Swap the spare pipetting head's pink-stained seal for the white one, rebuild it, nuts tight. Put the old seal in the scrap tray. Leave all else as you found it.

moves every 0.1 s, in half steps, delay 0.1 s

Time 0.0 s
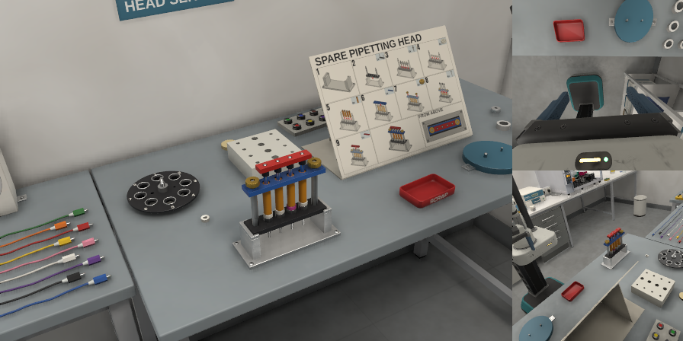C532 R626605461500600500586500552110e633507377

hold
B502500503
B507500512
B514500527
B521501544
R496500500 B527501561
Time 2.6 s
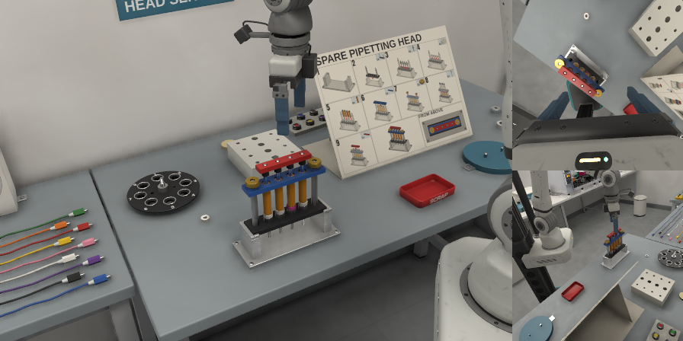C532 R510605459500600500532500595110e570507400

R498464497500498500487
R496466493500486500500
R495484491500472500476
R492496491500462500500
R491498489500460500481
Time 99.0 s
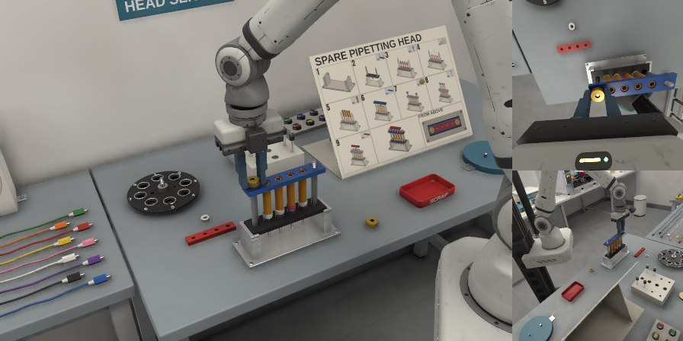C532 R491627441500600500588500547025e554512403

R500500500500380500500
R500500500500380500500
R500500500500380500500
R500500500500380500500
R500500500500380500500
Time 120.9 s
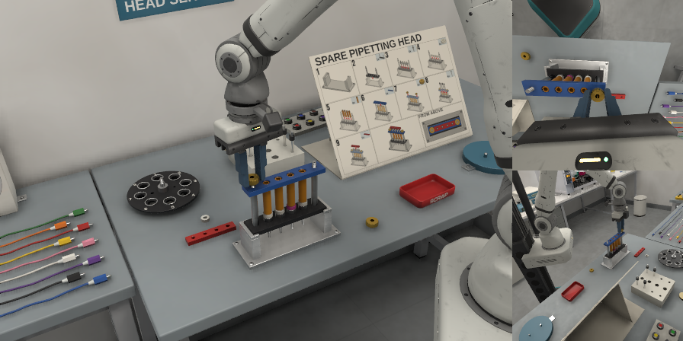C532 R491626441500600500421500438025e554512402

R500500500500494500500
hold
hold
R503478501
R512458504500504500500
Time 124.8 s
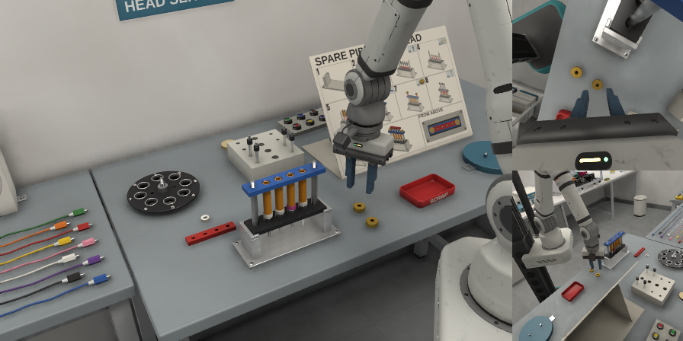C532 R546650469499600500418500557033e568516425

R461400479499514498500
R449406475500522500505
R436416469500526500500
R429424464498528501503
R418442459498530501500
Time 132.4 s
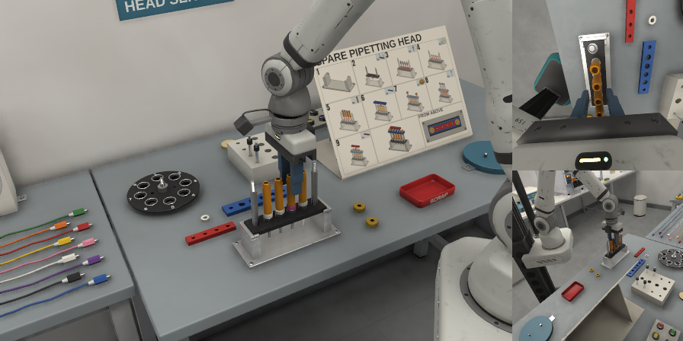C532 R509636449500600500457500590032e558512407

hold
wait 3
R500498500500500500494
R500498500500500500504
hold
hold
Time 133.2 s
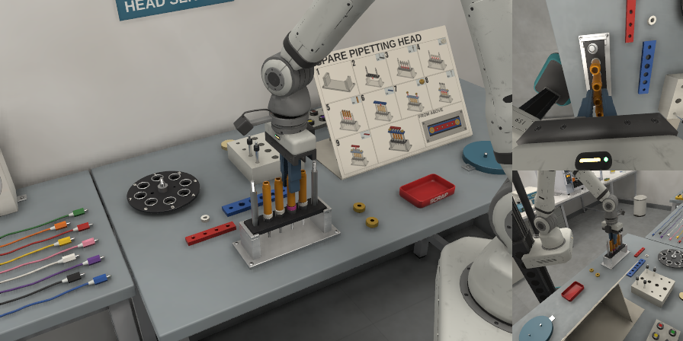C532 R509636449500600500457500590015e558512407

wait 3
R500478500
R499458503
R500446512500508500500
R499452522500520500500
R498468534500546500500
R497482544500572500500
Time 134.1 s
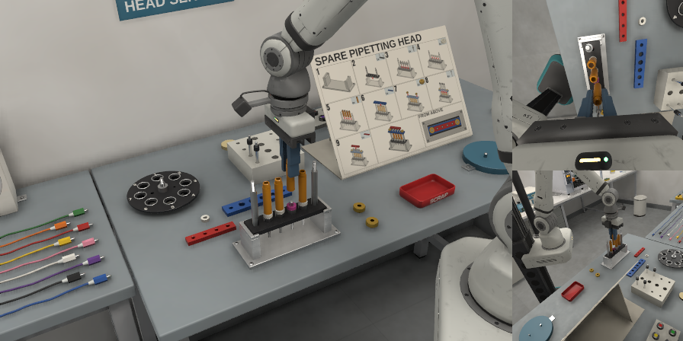C532 R508628451500600500462500593015e562510404

R496496561500594500500
R494504574500606500500
R494510581500614500500
R495510580501616502500
R495508580501616502500
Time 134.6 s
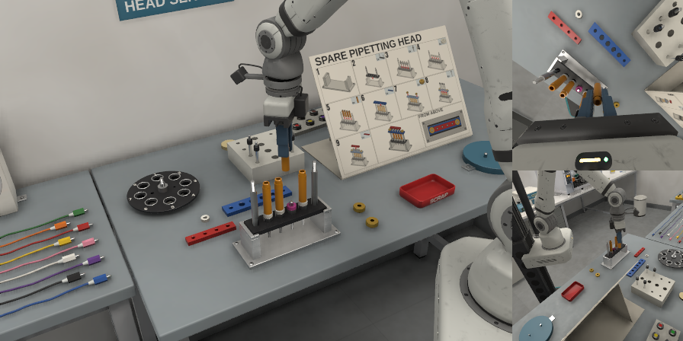C532 R507626467501600500540500592015e559513413

R495508580500616500500
R494508581500616500500
R493508580500614500500
R495508580501614502500
R495508580500616500500
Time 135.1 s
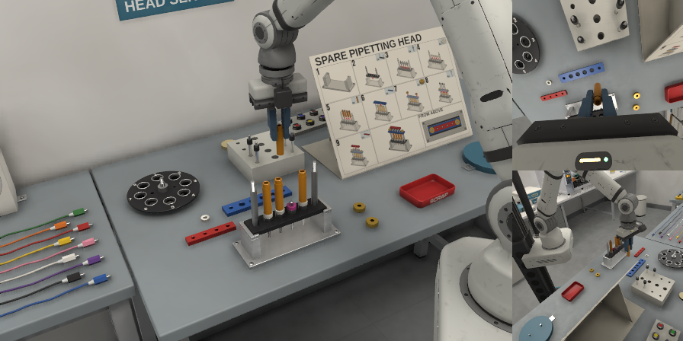C532 R505628487500600499599500516015e554520426

R494508581500616500500
R492508578500614500500
R495510569501604502500
R498514558501590502500
R497528542500562500500
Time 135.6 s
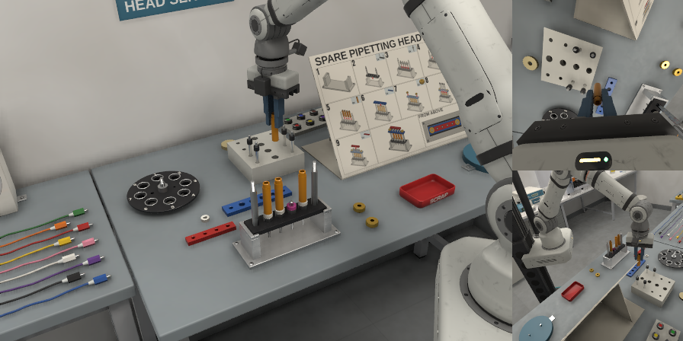C532 R503631507500600499568499427015e550530438

R498542527502536499500
R498550513502514499500
R499546503
R500532500
R500520500
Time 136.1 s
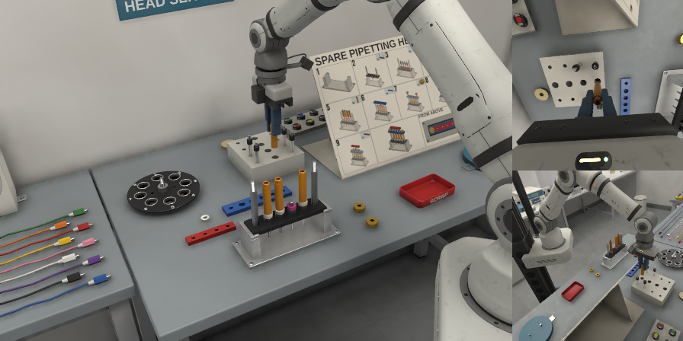C532 R503640513500600500543500410015e547537445

R500506500
hold
hold
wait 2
R500502500
R500506500
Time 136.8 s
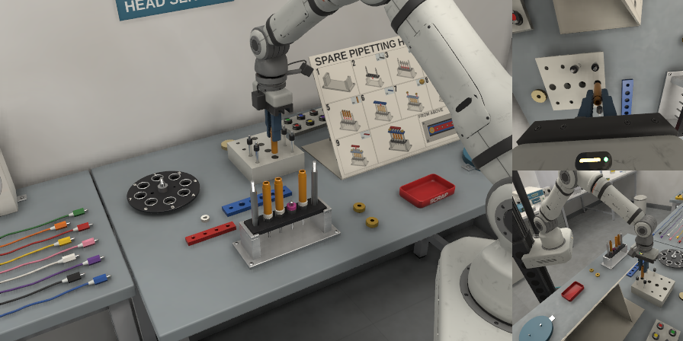C532 R503643513500600500543500410015e547538445

R500510500
R500512500
R500510500
R502508499
R502508499
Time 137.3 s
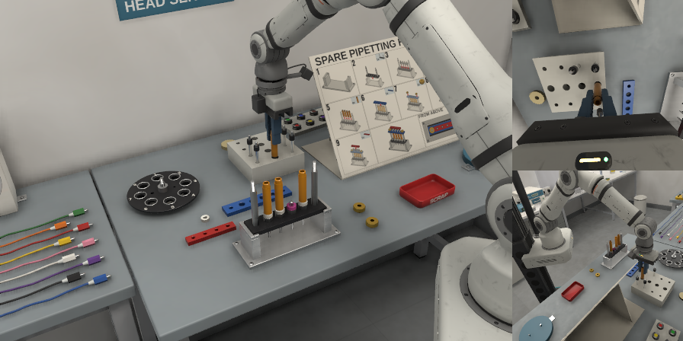C532 R502645513500600500543500410015e546539446

R500508500
R500508500
R500508500
R500510500
R500512500
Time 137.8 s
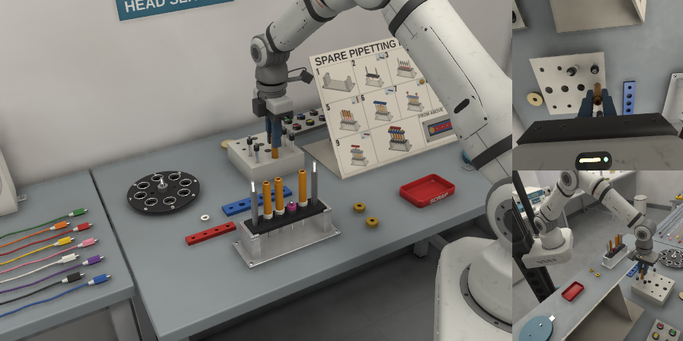C532 R503647513500600500543500410015e546540447

R500512500
R502512499
R500512500
R500512500
R500508500
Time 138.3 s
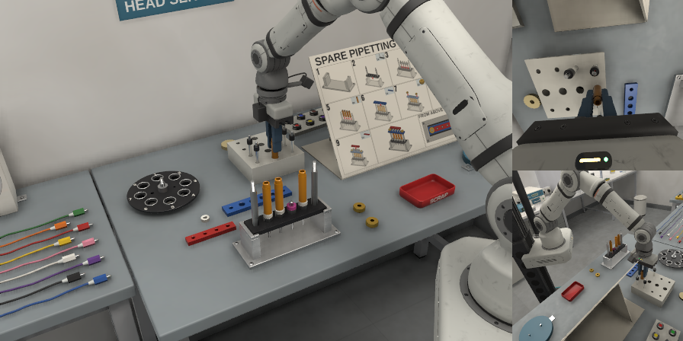C532 R503651513500600500543500410015e545541448

R500506500
R500504500500500500510
R500502500500500500508
hold
hold
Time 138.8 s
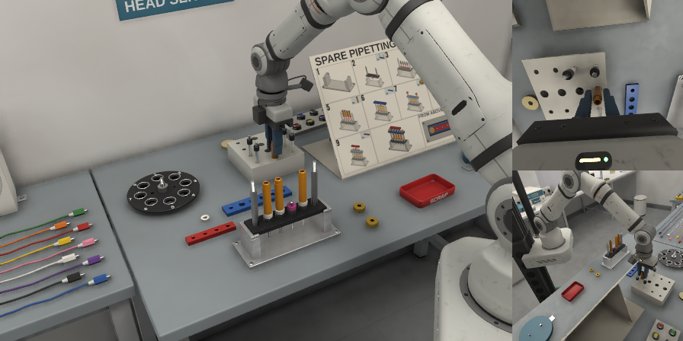C532 R502652513500600500543500410023e545542448

hold
hold
hold
hold
R500478500
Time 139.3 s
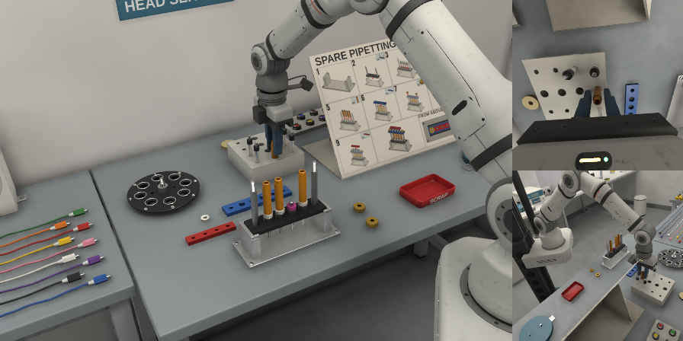C532 R503652513500600500543500410023e545542448

R502456499
R501438494
R502440487500494500500
R500452477500470500500
R501468464500444500503
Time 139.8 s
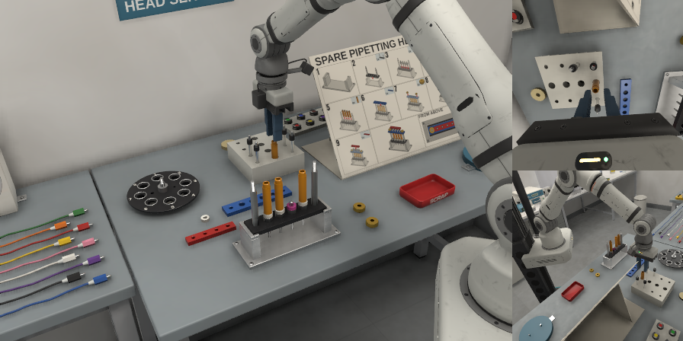C532 R503640511500600500546500411023e547537444

R505478447500418500500
R506482433500402500500
R507480423500392500500
R506482421500388500500
R506482421499386498500
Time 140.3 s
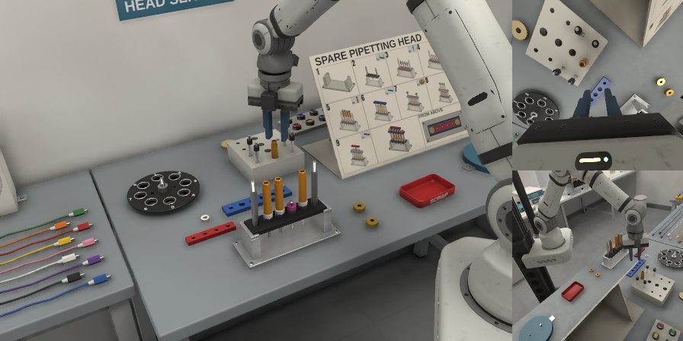C532 R504635496499600500595501469026e550527434

R506482421501386497503
R506480421500386500500
R506482421500388500500
R506482421499388498500
R506482421499388498500
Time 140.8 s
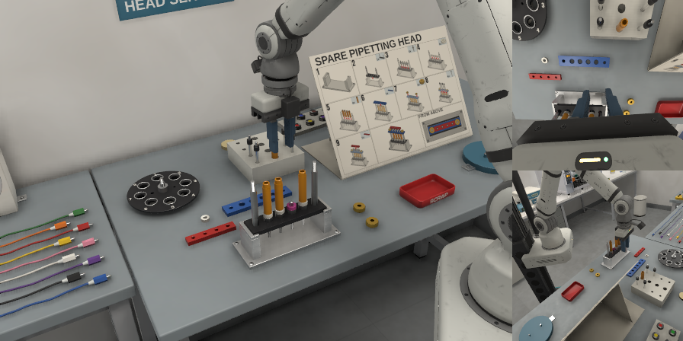C532 R506631477500600500579500562029e555518421

R507480420500386500500
R507482420500386500504
R506482421500388500500
R504488427499394498500
R504508441499414498500
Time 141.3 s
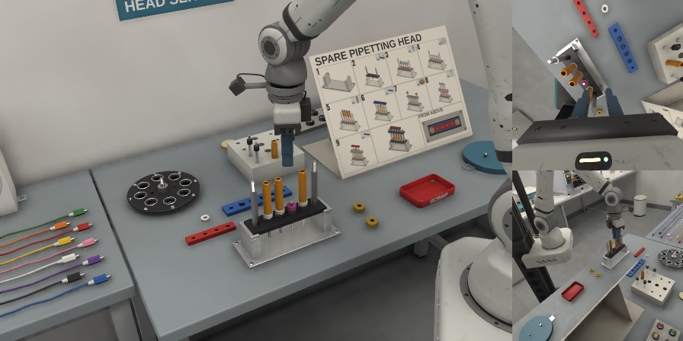C532 R508626457500600500493500600033e561511408

R503534458499440498500
R501566478500468500500
R500588493
R502586499
R501570502
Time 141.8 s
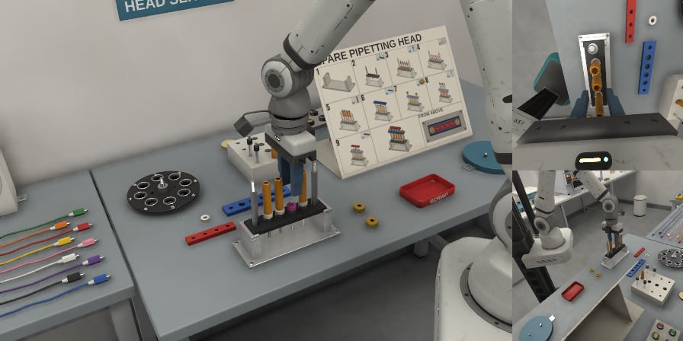C532 R508640449500600500457500590033e558512408

R500544500
R500524500500500500480
hold
R500502500
hold
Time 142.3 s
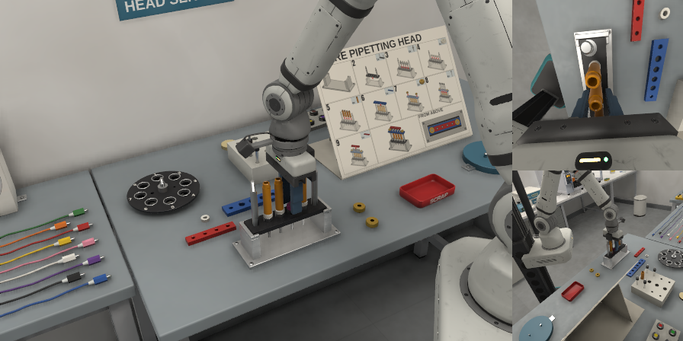C532 R508648449500600500457500590025e552516413

hold
hold
R500500500500500500492
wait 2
R502476499
R502450499
R503418501
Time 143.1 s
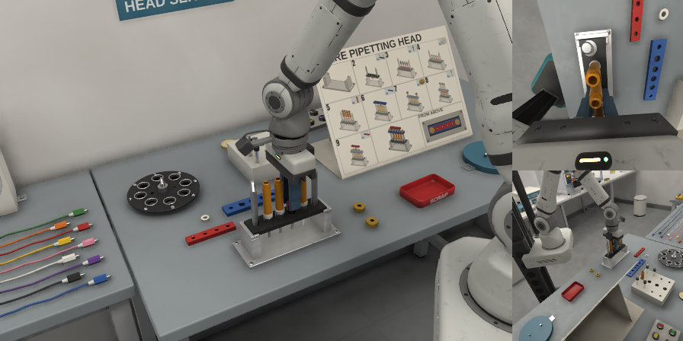C532 R508645449500600500457500590018e553515412

R509402504
R526398512500504500500
R549410519500510500500
R574438529500522500500
R593466537499532498500
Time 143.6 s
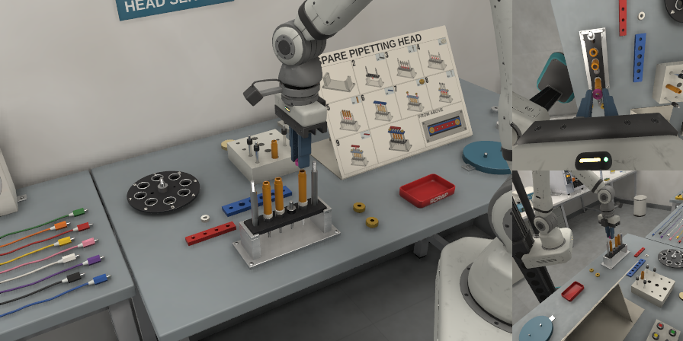C532 R515623452500600500461500592018e567508402

R603490542499534498500
R606504543500534500500
R606516543500532500500
R606524543501532497500
R604534544501530497500
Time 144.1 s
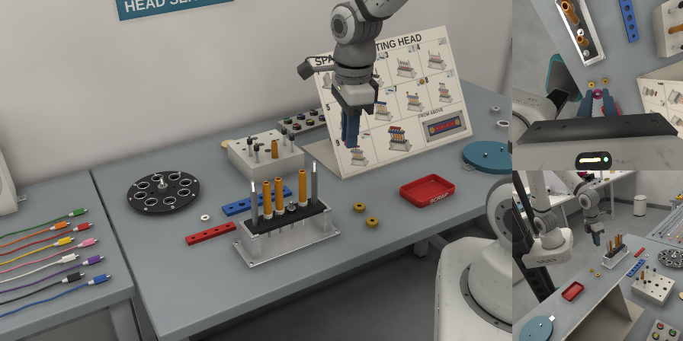C532 R540622463499600499489500599018e577506399

R602540543501530497500
R600548540502528499500
R597556539502528499500
R594562538502526499500
R592564539501526497500
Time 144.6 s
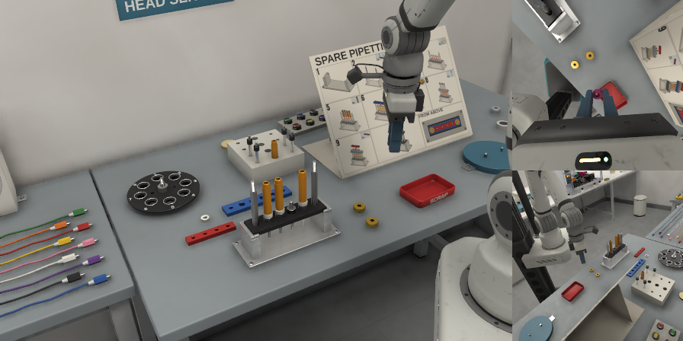C532 R565633473499600500514500599018e581507408

R591564538501526497500
R588566535499526498500
R569568528500522500500
R548568520502514499500
R525562510502508499500
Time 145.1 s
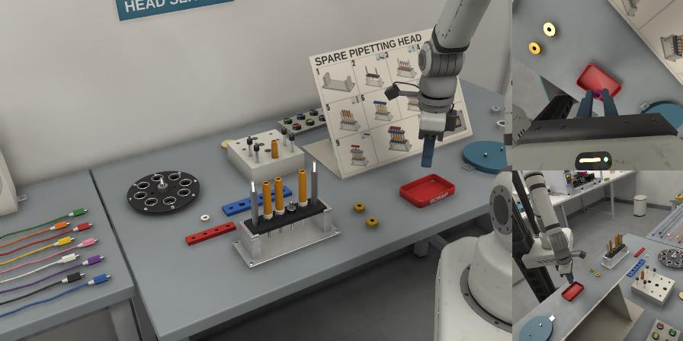C532 R585649482499600499534501594018e586514426

R512552504
R504530502
R500512500
hold
hold
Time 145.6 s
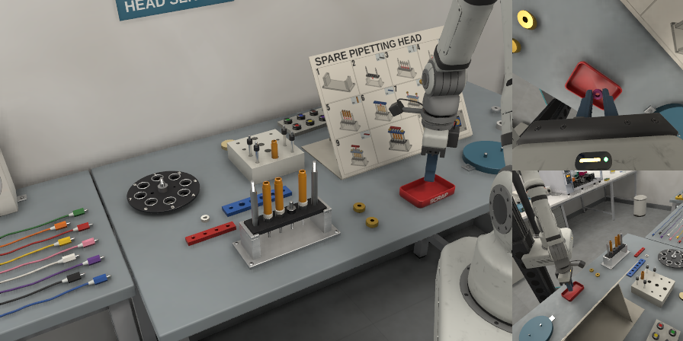C532 R587657483500600500536500593018e587519435

hold
R499516498
R499532498
R499542498
R498538501
R500526500
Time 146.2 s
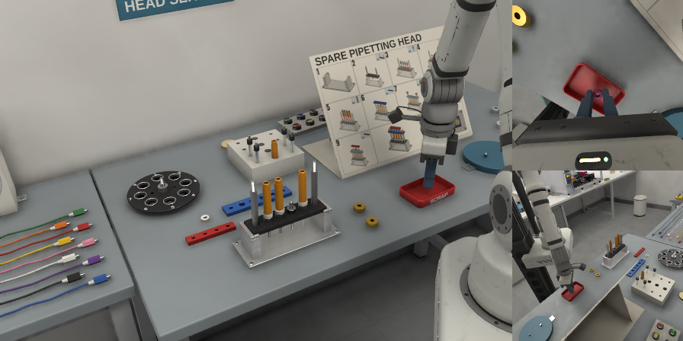C532 R587662482500600500536500593018e587521439

R500514500500500500510
R500504500500500500508
hold
hold
hold
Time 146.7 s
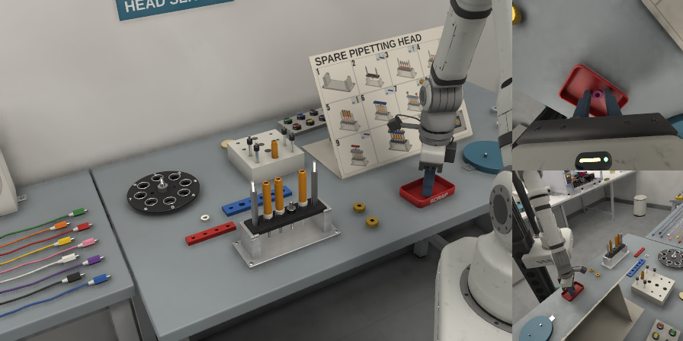C532 R587666483500600500536500593026e587524442

hold
R500478500
R496456500500498500500
R478444502502494499500
R453452503500490500500
R420470507500484500500
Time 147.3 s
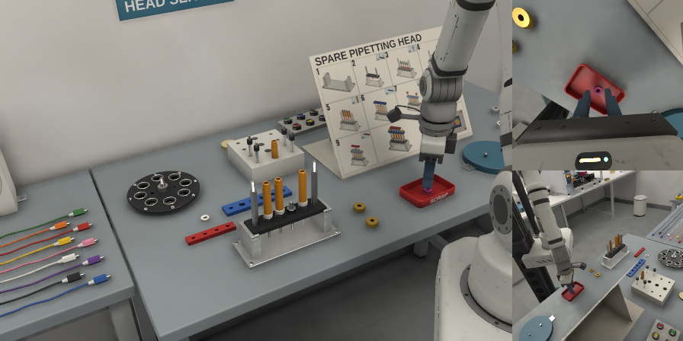C532 R585659483500600500534500594026e586520437

R396488510500480500500
R382498511500478500500
R379500513498476501503
R380500511498476501500
R379498509501476502500
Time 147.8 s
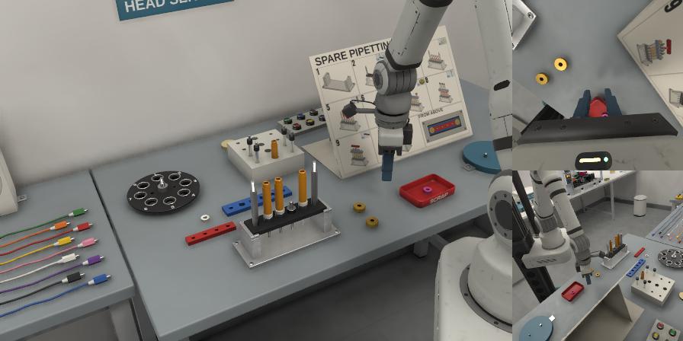C532 R561655485501600500518500598026e574520435

R378500505501476502500
R379498502501476502500
R381500498500476500500
R381498494500476500500
R381498486499476503500
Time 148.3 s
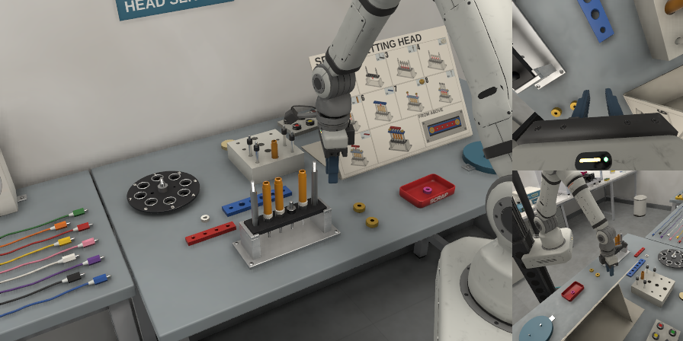C532 R530655485501600500497500600029e558524434

R381498482499476503503
R381500479499476503500
R381500475500476500500
R383500471500476500500
R386498467500476500500
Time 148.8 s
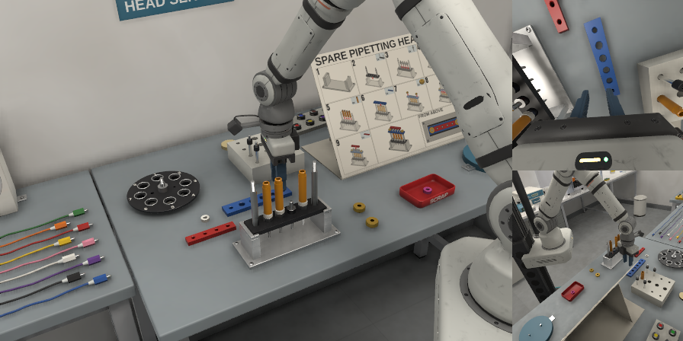C532 R501655480500600500476500597032e543529432

R387498466499476503500
R386498464499476503500
R390502467501476502500
R399510470500478500500
R431524479500486500500
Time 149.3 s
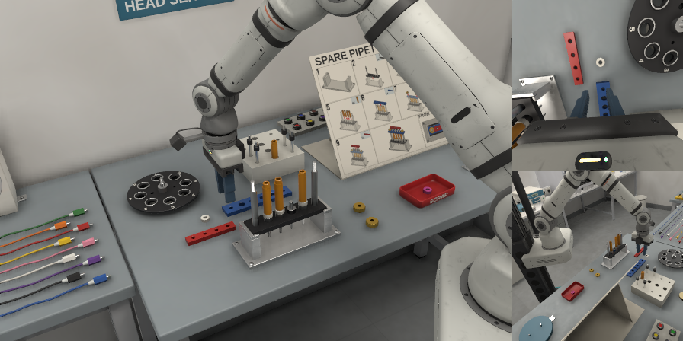C532 R472655471500600500457500590032e529537427

R465532489
R491524496499498503500
hold
R501500502
hold
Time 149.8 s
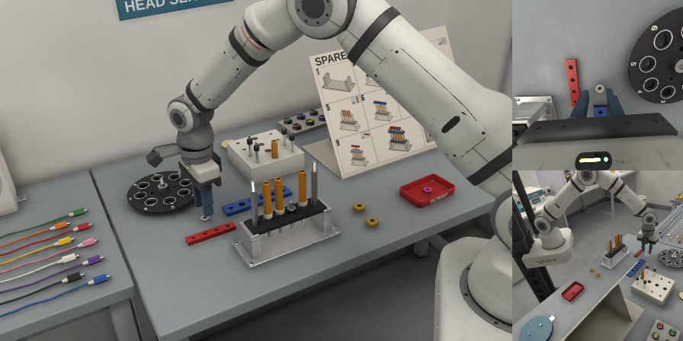C532 R463660468500600500450500587032e522543427

hold
R499514503
R497528507
R497536507
R498530504
R500520500
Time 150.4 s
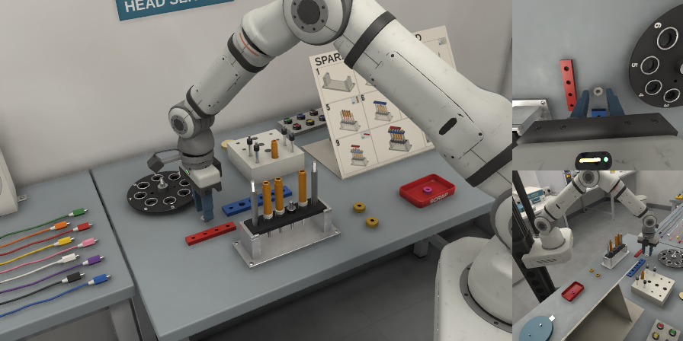C532 R462665469500600500450500587032e521546429

R501512497
hold
R500500500
hold
R500500500500500500480
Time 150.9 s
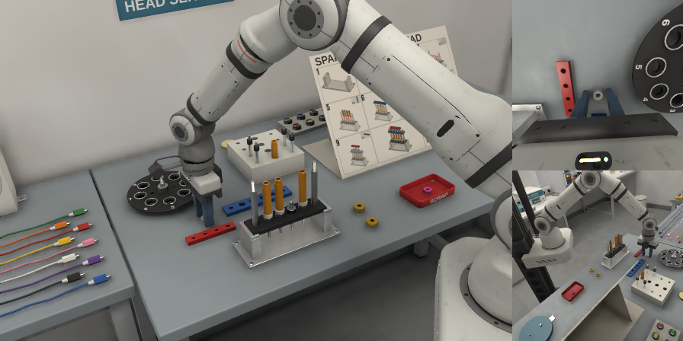C532 R462668469500600500450500587032e520548429

hold
hold
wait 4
R501498502500500500490
hold
hold
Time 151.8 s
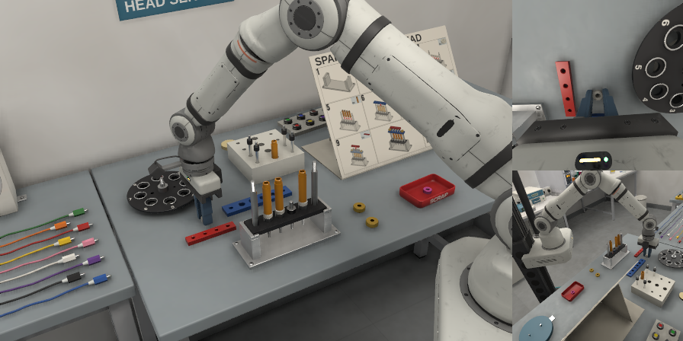C532 R462668469500600500450500587018e520548429

hold
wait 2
R502478499
R505454497
R518432491
R534424483500502500500
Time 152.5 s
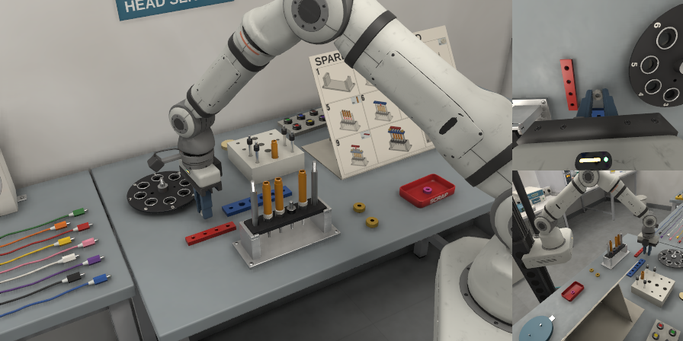C532 R463662469500600500450500587017e521545428

R552414477
R563408473499504498500
R568408470
R570410469499504498500
R576416467
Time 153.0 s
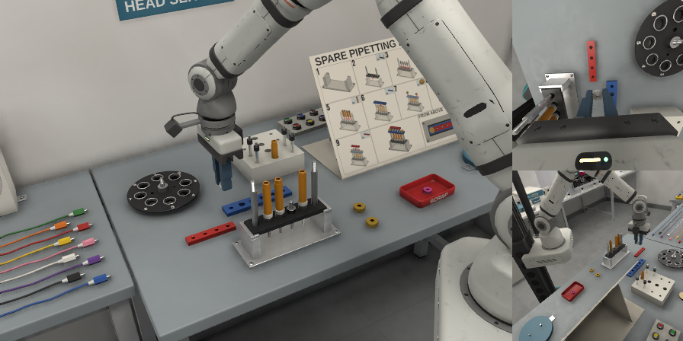C532 R477640463500600500452500588017e535528420

R584424465500504500500
R592440459500504500500
R598456456499504498500
R596482457499504498500
R587508463499504498500
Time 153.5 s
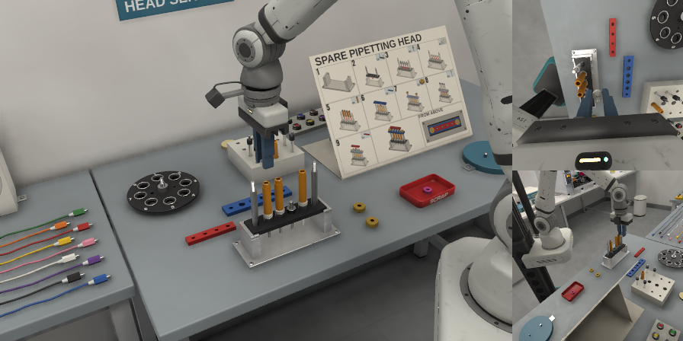C532 R499625453499600500455500589017e556512407

R555548475
R523578491
R500584500
R498564501
R502536499
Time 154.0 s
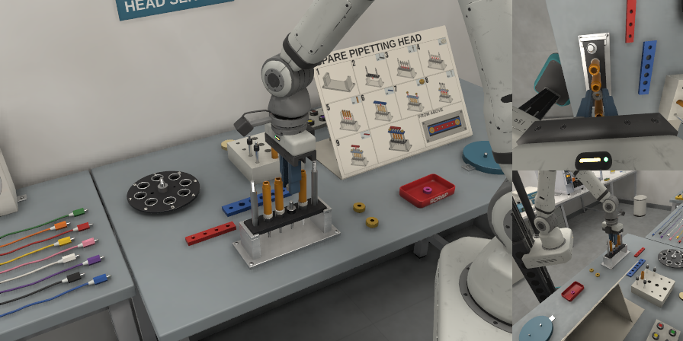C532 R508639450500600499457501590017e558512408

R502520499
hold
R500502500
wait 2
R498502501
R498504501
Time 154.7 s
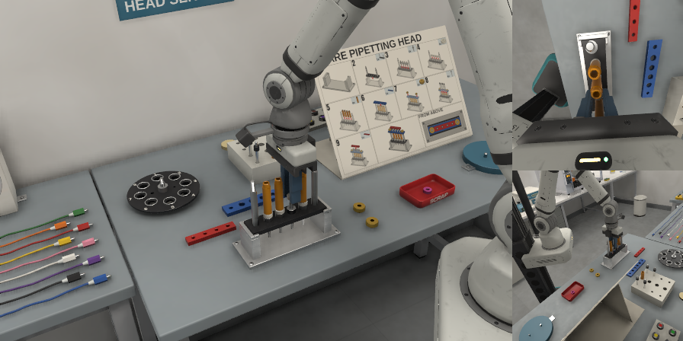C532 R509643449500600500457500590017e555514410

R498506501
R500506500
R502506499
R502506499
R500508500
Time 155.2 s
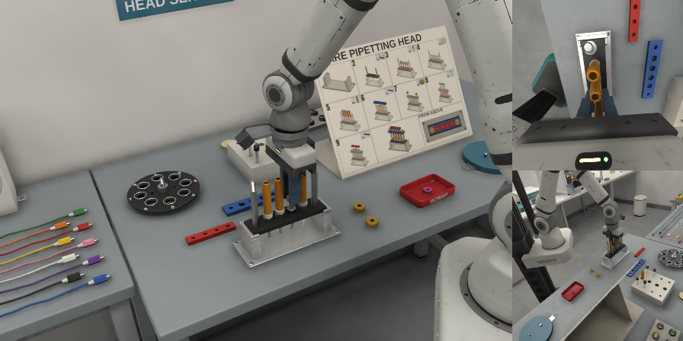C532 R508644450500600500457500590017e554514411

R500510500
R500512500
R501514502
R500510500
R500506500
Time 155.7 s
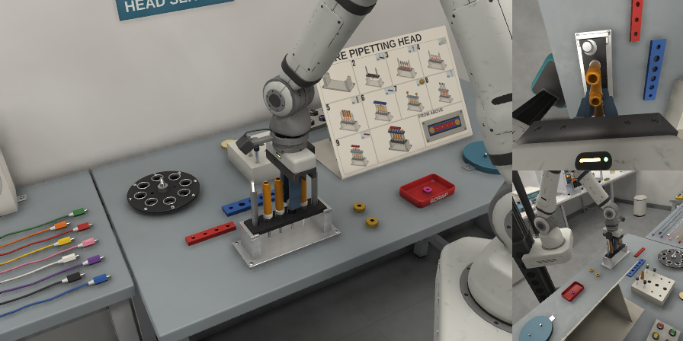C532 R508646450500600500457500590017e553515412

R500504500
R500504500
R500504500500500500510
R500502500500500500508
hold
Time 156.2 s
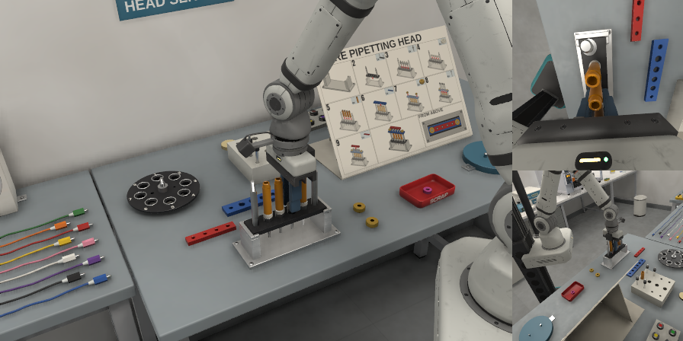C532 R508648450500600500457500590017e552516413

hold
hold
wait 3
R500476500
R500448500
R502418499
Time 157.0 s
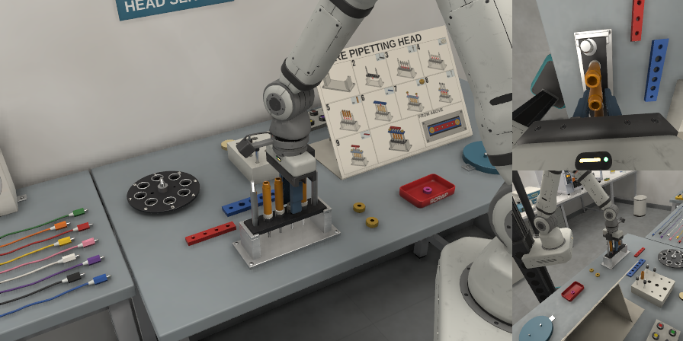C532 R508647450500600500457500590025e553515412

R501404502500504500500
R498410513500518500500
R498430527500538500500
R497468549500568500500
R494496567498594501500
